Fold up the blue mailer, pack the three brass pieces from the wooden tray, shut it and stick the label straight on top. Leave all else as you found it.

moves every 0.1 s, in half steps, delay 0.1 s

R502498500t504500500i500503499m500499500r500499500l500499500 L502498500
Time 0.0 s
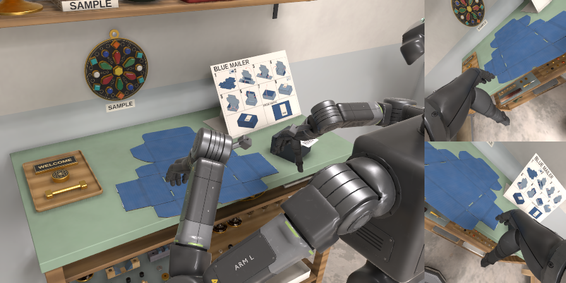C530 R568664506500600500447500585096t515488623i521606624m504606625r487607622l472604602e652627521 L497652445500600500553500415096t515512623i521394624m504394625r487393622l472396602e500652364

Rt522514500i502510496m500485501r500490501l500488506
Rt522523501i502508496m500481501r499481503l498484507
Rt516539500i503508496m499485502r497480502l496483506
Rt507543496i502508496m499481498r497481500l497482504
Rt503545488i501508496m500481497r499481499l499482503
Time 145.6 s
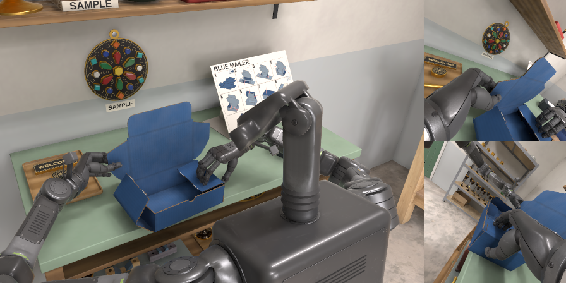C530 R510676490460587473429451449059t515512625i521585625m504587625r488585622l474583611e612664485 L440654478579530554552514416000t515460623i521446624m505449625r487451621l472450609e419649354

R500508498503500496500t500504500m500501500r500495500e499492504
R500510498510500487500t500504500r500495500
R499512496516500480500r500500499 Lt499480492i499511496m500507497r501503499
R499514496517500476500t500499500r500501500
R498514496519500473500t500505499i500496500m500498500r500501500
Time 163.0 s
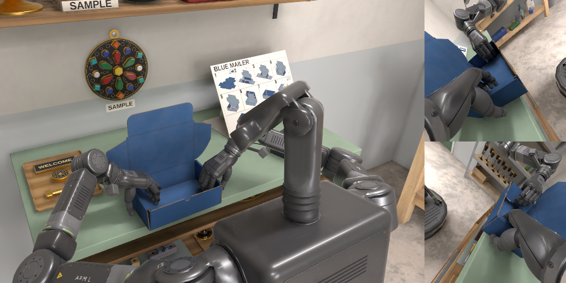C530 R513689492493600494421491440003t516545621i519563624m503562623r487562619l472587610e605657489 L460684468510599506416511446058t515495626i521422625m504421625r487423622l473423609e427659382

L500512498490500517500m500501500r500501500
L498510498492500515500r500501500
L496508497492500513500
L496504497493500509500r500501500
L496502497
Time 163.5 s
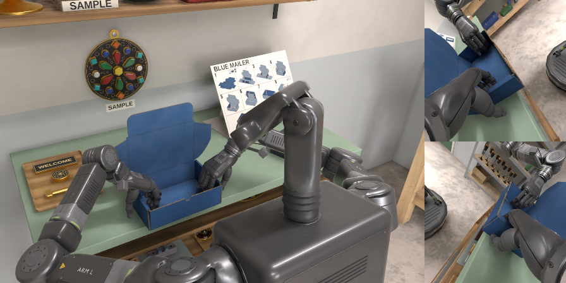C530 R513689492493600494421491440003t516545621i519563624m503562623r487562619l472587610e605657489 L459687467497600498416496446057t515494626i521424625m504422625r487424622l473424609e427657385

L496502497r500501500
L496500497r500501500
L498500496
Lr500501500
L498500498
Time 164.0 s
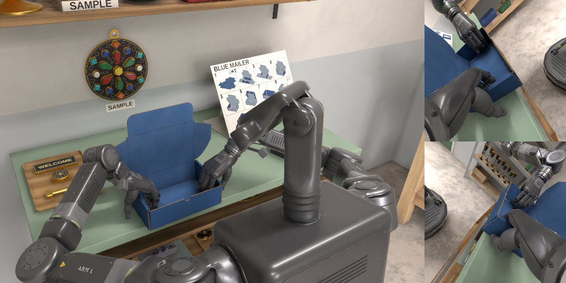C530 R513689492493600494421491440003t516545621i519563624m503562623r487562619l472587610e605657489 L458687467495600496416494446057t515494626i521424625m504422625r487425622l473424609e427656385

hold
Lr500501500
hold
hold
Lr500502500
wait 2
Lt500498499i500502500m500501500
Lt500497499
Lt500495500i500504500m500502500r500502499l500501500
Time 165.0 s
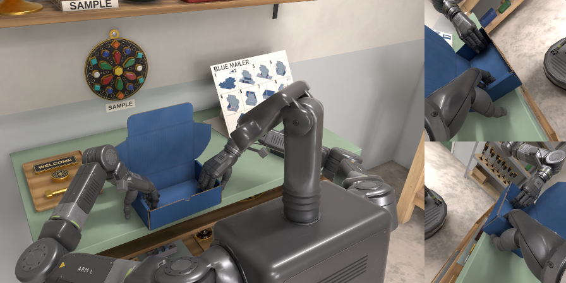C530 R513689492493600495421491440003t516545621i519563624m503562623r487562619l472587610e605657489 L458687467495600496416494446055t515493625i521424625m504422625r487426622l473424609e427656385

L500500498t500492500i499507500m500505500l500504500
Lt500491499i499508499m500506499r500502499l500505500
Lt500490499i500509499m500507500l500506500
Lt500488497i500514498m500510499r500501500l500509500
Lt501489498i500515498m500510499l500508500
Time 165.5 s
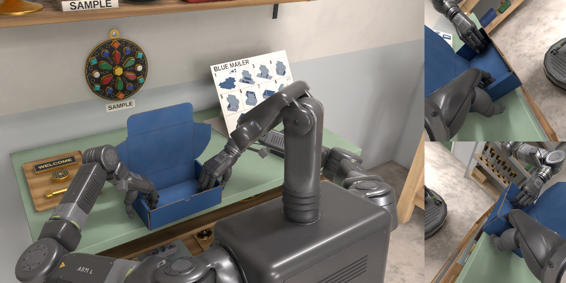C530 R513689492493600494421491440003t516545621i519563624m503562623r487562619l472587610e605657489 L458688467495600497416494446037t515481624i521429625m504428625r487428621l473430609e427656385

Lt501489498i500516498m500510499r500501500l500507500
R504516499 Lt501491498i499515497m500510498r500501500l500506500
Lt500491498i499516496m500510498r500501500l500506500
Lt500489497i499517495m500511497r500501500l500506500
Lt501488497i499517496m500510498r500502500
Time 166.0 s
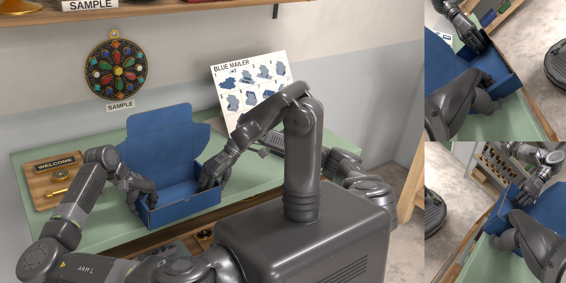C530 R513689492492600495421491440003t515545621i519563624m503563623r487562619l472587610e605657489 L459687467496600497416494446019t516471622i521437625m504437625r487430621l472441609e427656385

Lt501486496i499516496m500510498l500501500
Lt501484495i499516495m501509497r500502500l500501500
Lt502483494i500517494m501510497r500502500l500501500
Lt502482494i500517494m501510497r500502500
Lt502482494i499516495m500508498r500502500l500501500
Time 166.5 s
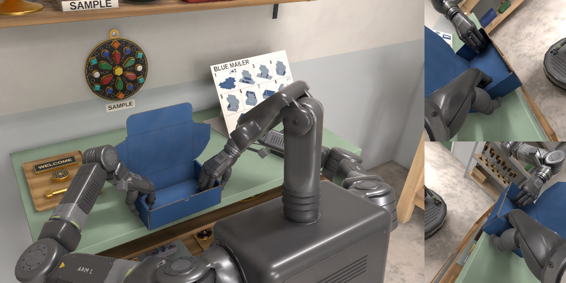C530 R513689492492600495421491440003t515545621i519563624m503563623r487562619l472587610e605657489 L458688466495600496416494446006t516466622i521445625m504444625r487432621l472444609e427656384

Lt502481493i498516494m500508497r500502500l500502500
Lt502478492i498518494m500510497r500502500
Lt503476490i499519493r500502500
Lt503475489i499520492m501511496r500503500l500502499
Lt504473488i499520491m501511495
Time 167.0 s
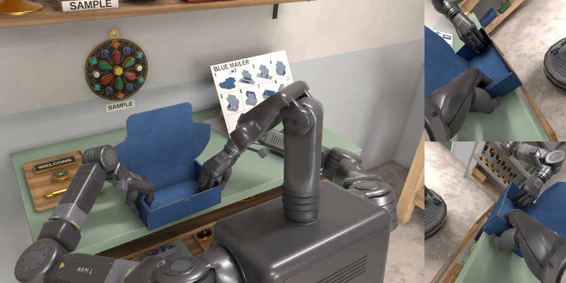C530 R513689492492600495421491440003t515545621i519563624m503563623r487562619l472587610e605657489 L458687466495600497416494446004t515465622i520447626m504446626r487435621l472446609e427656384

Li501521491r500503499
hold
hold
R509508511 L508498517500502500500
R515500522500502498500 L519498536
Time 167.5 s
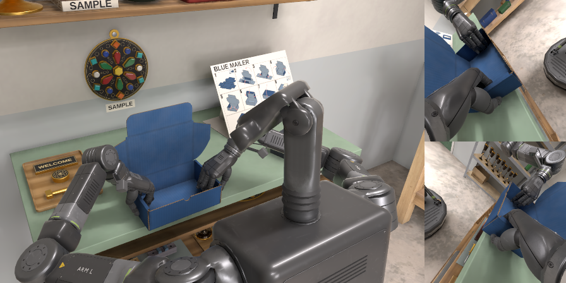C530 R513689492492600495421491440003t515545621i519563624m503563623r487562619l472587610e605657489 L458687467495600497416494446004t515466623i520448626m504447626r488439620l472448608e427656384

R523498539 L529498551500504498500
R530500547500502500500 L535498554t504471487i500518492r500501500
R532500548500502502500 L537498554502502500500t504472488
R532500548 L535498554t504471487i500518492
R532500548500502500500 L532498548502502500500
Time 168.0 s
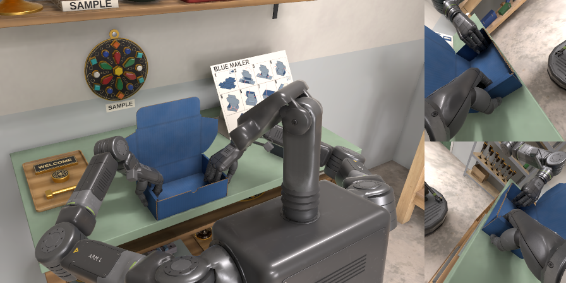C530 R519688504492600494420490441003t515544622i519562624m503562623r487561619l472587610e608656489 L464687480496600497415495448004t515467623i519449626m504448626r488440620l472448608e434655398

R530500545 L527498539
R520500528502502500500 L517498522
R509500511502502500500
hold
Rr501495498
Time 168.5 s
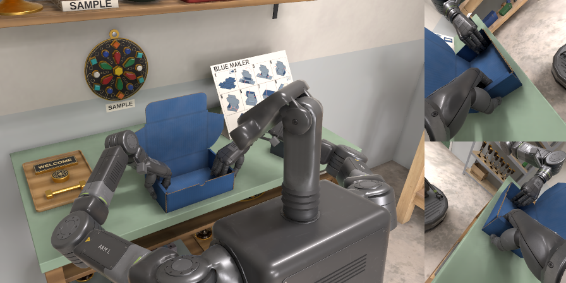C530 R523688510492600495419491442003t515545621i519563624m503563623r487562619l472587610e608655489 L468687486496600497414495449004t515466623i520448626m504448626r488440620l472448608e438654403

hold
Rt500514494i501488496m500497499r500497499l500501500 Lt502485495i500510496m500506497
Rt500499500i500499500m500499500r499500500l499500500 Lt500501500i500501500m500501500
Ri500501500m500501500r500501500l500501500 Li500499500m500499500r500499500l500499500
Rt500498500i500501500m500501500r500501500l500502499 Lt500501500i499499500m501499500r500498500l500498500
Rt500498500i500501500m500502500r500502500l501503499 Lt500501499i499496500m500498499r500497500l500497500
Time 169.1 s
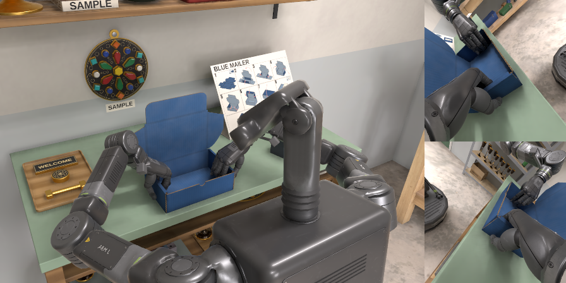C530 R523688510492600495419491442007t515543622i519565625m503564624r487564620l472588610e608655489 L468687486496600497414495449007t515468623i521446627m503446627r488439620l472447608e438654403

Rt500497500i500502500m500502500r500502500l500503499 Lt500502500i499497500m500498500r500496500l500497500
Rt500497500i499503499m500504499r500504500l500504499 Lt500509500i500486498m500488499r500491501l499491500
Ri499503499r500502500l500501500 Lt500511501i500480498m500487499r500488501l499488501
Rm500501500l500499500 Lt500507501i501482497r500492501l499489501
Rt500492502i501501501r500500501l500499500 Lt500501501i501495499r500497501l500492500
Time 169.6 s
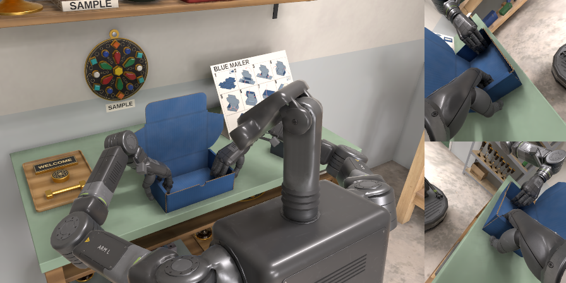C530 R523689510493600495419491442014t515539622i518569624m503569623r487567620l472588609e609655489 L468687486496600497414495449033t515478623i520429625m504433625r487427621l472434609e438654403

Rt500489502i502499501m501499501 Lt500497501i501503501r500502500l501495500
Rt500489502i502498501m501499501l500502499 Lt500496501r500503500
R498496496502502498500t500493501m501500501r500501501l500501500 L500496498502500498500r500504500
R495492495505506493500l500501499 L498494496503500496500
R491488495507510489500t500498500i501500500l500500499 L495494495505498495500
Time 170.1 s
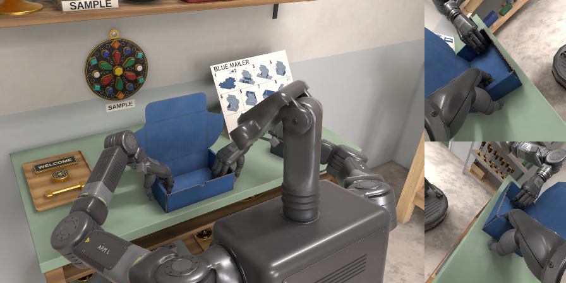C530 R523689510493600496418492443026t515527624i520568625m504568625r487568621l473585610e609655489 L468687486497600498414496449028t516475625i521431626m504431625r487430621l473429609e438654403

R489488493508510485500l501494500 Lr500501500
R491490493506508487500l499499499
R495494495505504493500l500497499 L500496500500500498500
Rl499500500
Rl500495500
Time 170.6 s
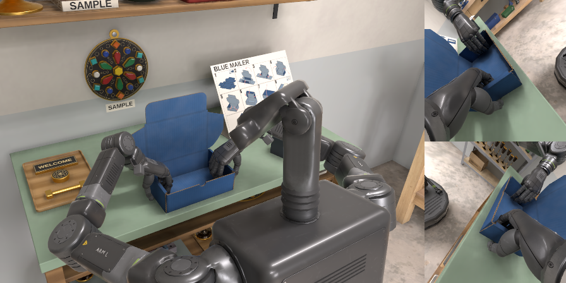C530 R522687509502600501415502448027t515526624i521568625m504568625r487568621l472582609e607652490 L467687486499600499415499448028t515474625i521432626m504431625r488431621l473429609e437655402

Rl500495500
Rl501494500
Rl500495500
R499496496l500495500 L499498496
Rl500496500 L501498496
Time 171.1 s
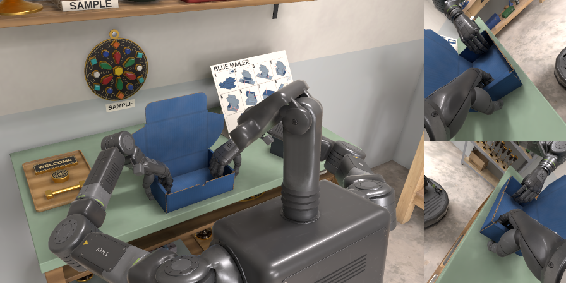C530 R522687509502600501415502448027t515526624i521568625m504568625r487568621l472573609e607652490 L467686486499600499414499448028t515474625i521432626m504431625r488431621l473429609e437655402

R501496496
hold
hold
hold
R491468511498500502500 L498466498502500498500e496480502
R483440524497500506500 L496432501503500494500e493468505
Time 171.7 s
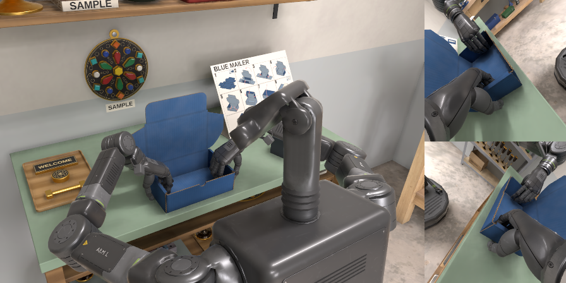C530 R522687509502600501415502448027t515526624i521568625m504568625r487568621l472571609e607652490 L468686485499600499415499448028t515474625i521432626m504431625r488431621l473429609e437655401

R480418533495500509500e463462513 L494410501505500493500e493460509
R484426530495500507500e463462513 L492420499505500491500
R498436534 L479442493
R513460535499500504500 L466472486
R517486526 L472498487
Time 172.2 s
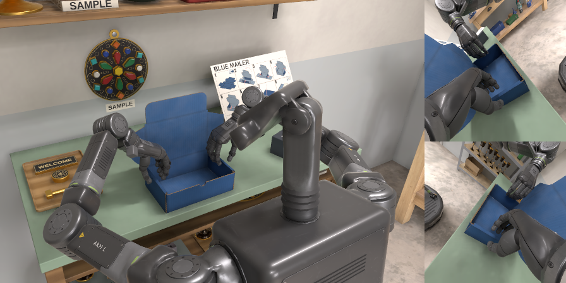C530 R519670518497600497415496448027t515526624i521568625m504568625r487568621l472571609e600644493 L465669485505600503415506448028t515474625i521432626m504431625r488431621l473429609e434647401

R512506513 L487508494
L499510496
R502504500
hold
Ri500501500
